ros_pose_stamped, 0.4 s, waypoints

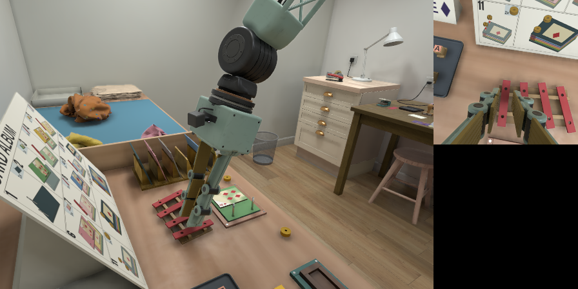R 750 -576 864, 34 1 -94, 5 -100 1, 26. Base. Camera 927 -168 1218, -45 -80 -40, -88 48 3
pose: {position: {x: 0.7503, y: -0.5765, z: 0.8645}, orientation: {x: -0.984, y: -0.028, z: -0.175, w: 0.002}}
gripper: {position: 0.0255}
base: {forward: 0.0000, left: 0.0000, turn_left: 0.000}

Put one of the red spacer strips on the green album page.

pose: {position: {x: 0.7505, y: -0.5759, z: 0.8398}, orientation: {x: -0.984, y: -0.031, z: -0.174, w: 0.007}}
